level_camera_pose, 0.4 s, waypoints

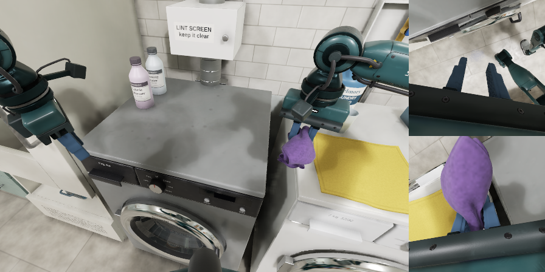R 215 306 327, 0 100 0, -86 0 50, 19. L -261 281 289, 13 98 12, 65 1 -76, 34. Base. Head 0 41. Camera 1275, 0 65 76, 100 0 0
R554577332500600500414500550019 L435570322513598512565501424034 B500500500 E500500

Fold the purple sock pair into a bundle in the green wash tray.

R554576332500600500414500551009 B472454471
